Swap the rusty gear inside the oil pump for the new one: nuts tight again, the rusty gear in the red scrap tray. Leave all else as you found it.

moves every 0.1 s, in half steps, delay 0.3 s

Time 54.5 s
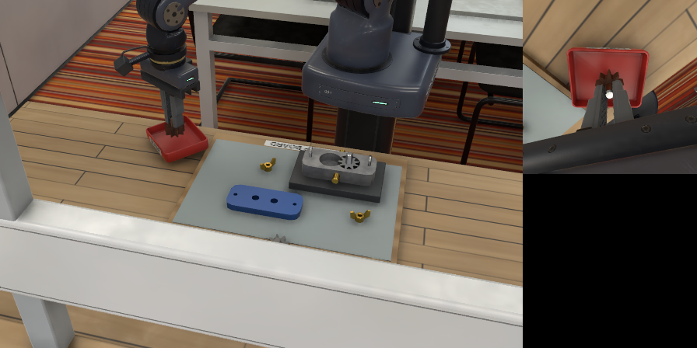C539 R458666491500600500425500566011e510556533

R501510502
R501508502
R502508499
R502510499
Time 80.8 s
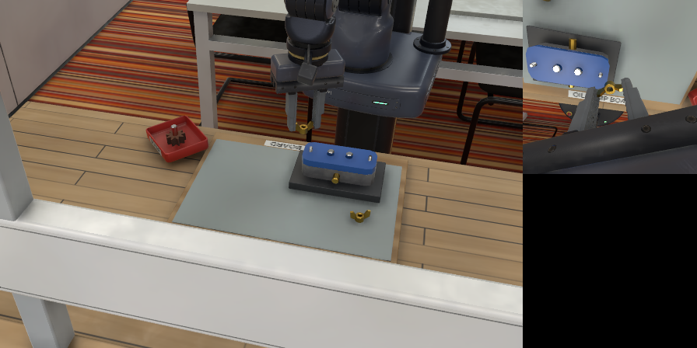C539 R520650464499600500402499483033e542545530

R499508503
hold
hold
R501500502
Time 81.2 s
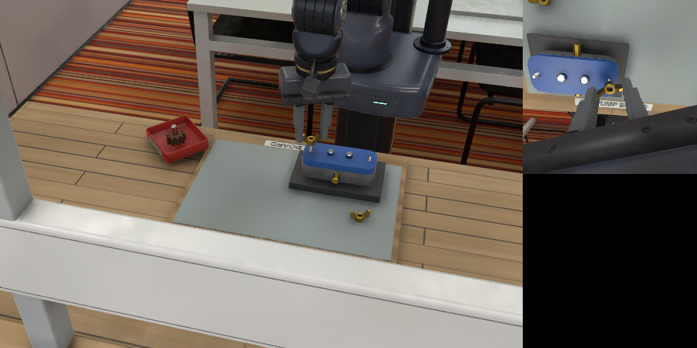C539 R521655464500600500401500485033e542546528

R501502502
R501506502
R498508501
R498508501
R501508502
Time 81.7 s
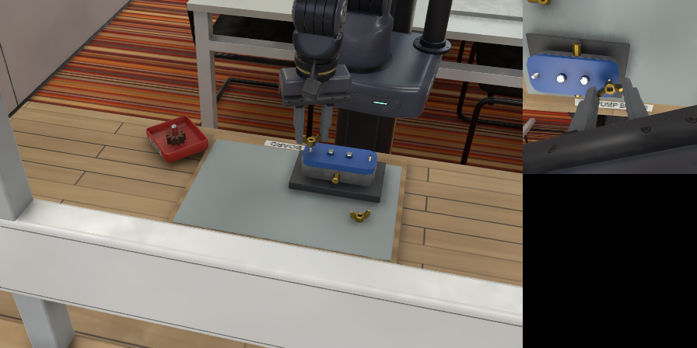C539 R522655464500600500401500485033e542546528

R501510502
R499508503
hold
hold
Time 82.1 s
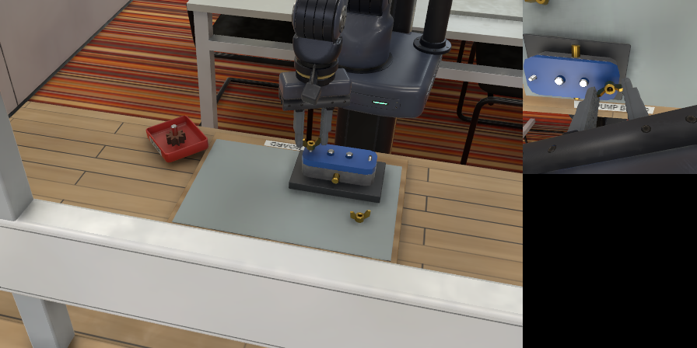C539 R522658464500600500401500485033e541546527

R499502503500532500500
R499502503500566500500
R499502503500586500500
R499502503500600500500
R499502503499602498500
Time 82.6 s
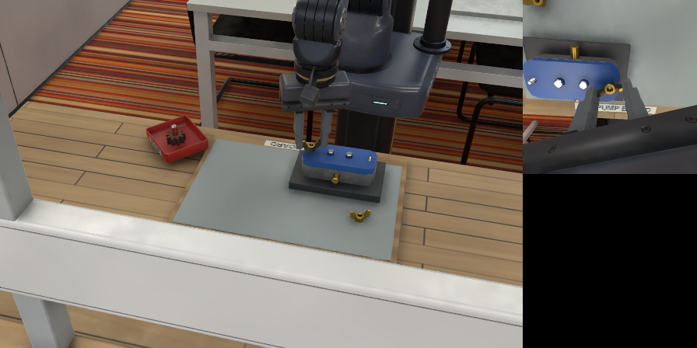C539 R522658464500600500400500501033e541546527

R499502503499594498511
R499502503499558498500
hold
R498498501500504500500
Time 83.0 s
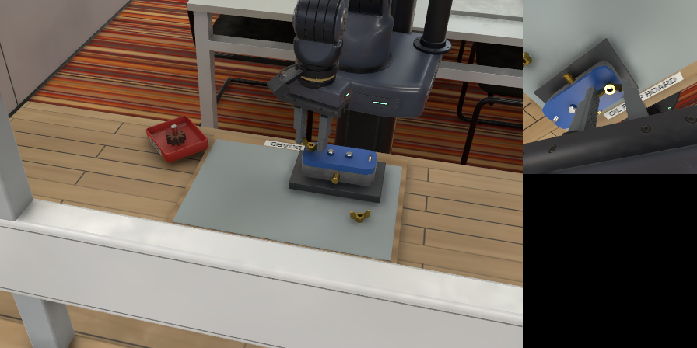C539 R522658464500600500426500567033e542546527

R501498504
R510496511
R518494521
R511496524
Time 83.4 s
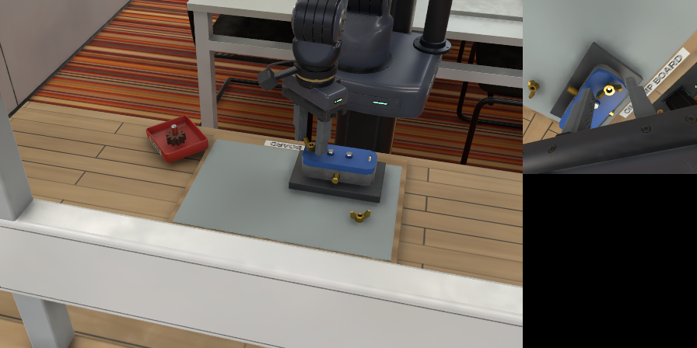C539 R521658464500600500438500579044e541547527

R496498518
R487500505
R481498490500498500500
R475498479500488500500
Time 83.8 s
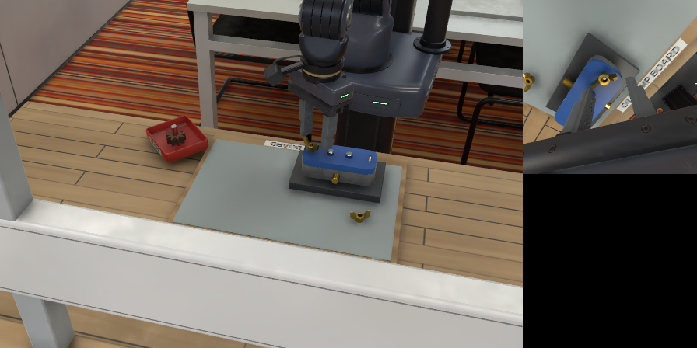C539 R524657468500600500438500579044e543545530

R467500474500478500500
R459500481500474500500
R456500497500472500500
R463498516498472501500
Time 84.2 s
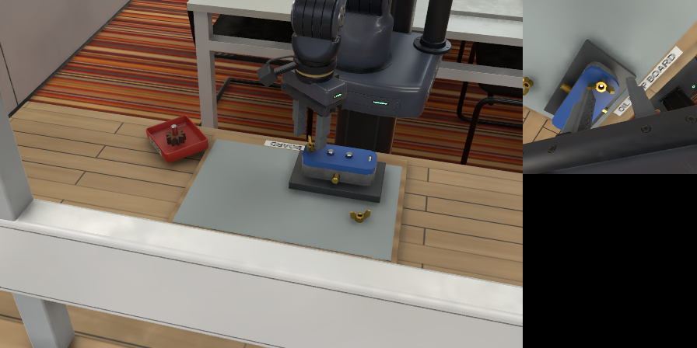C539 R519657465500600500433500575044e540547527

R475498531498474501500
R496498542501474502500
R515500541501472502500
R532500529500472500500
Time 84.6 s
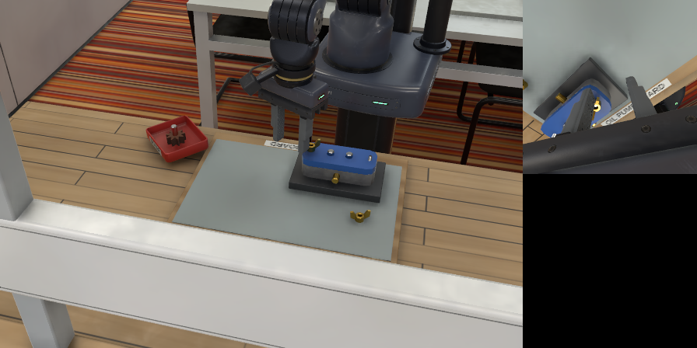C539 R511658465500600500419501559044e537547528

R538498511500472500500
R536500487500472500500
R528500466502472499500
R512500453502472499500
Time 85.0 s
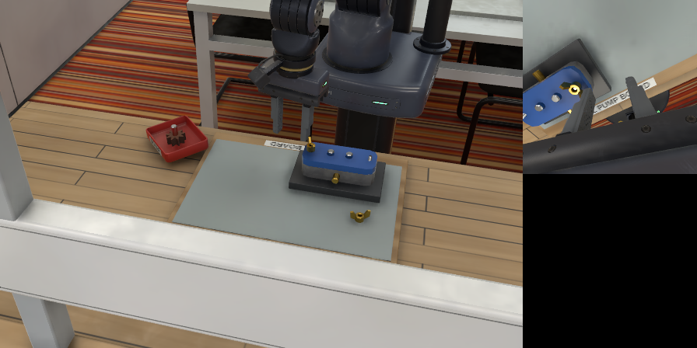C539 R515658472500600499409500541043e540544532

R495500446500474500500
R476500451497474499500
R465500468497472499500
R460498491498472501500
